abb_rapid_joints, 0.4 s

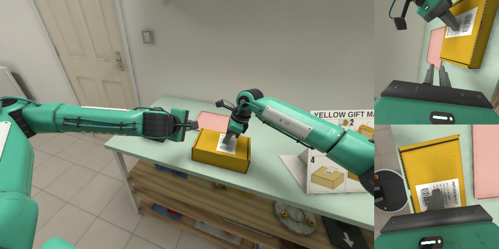R joints 87 11 -82 72 -87 83 148, 670 55 95, -1 26 -97, 100 2 0, 0. L joints 99 59 -101 129 35 -56 -6, 618 195 175, 83 -24 -49, -51 -1 -86, 14. Torso joints 489. Base. Head 21 34. Camera 138 33 528, 77 29 -57, 35 -94 0
T_ROB_R: MoveAbsJ [87.0,11.5,-82.0,71.9,-87.4,83.0,148.4], vmax, fine, tool0;
T_ROB_R: g_MoveTo 0.0;
T_ROB_L: MoveAbsJ [99.4,58.7,-100.6,128.7,34.7,-55.9,-6.4], vmax, fine, tool0;
T_ROB_L: g_MoveTo 14.2;
Set_torso [488.8];
Set_base [0.0,0.0,0.0];
Set_head [20.5,34.4];

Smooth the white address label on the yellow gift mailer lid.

T_ROB_R: MoveAbsJ [87.6,11.5,-81.6,72.2,-86.9,83.6,148.8], vmax, fine, tool0;
T_ROB_L: MoveAbsJ [99.6,59.5,-100.5,128.4,35.3,-55.2,-7.3], vmax, fine, tool0;
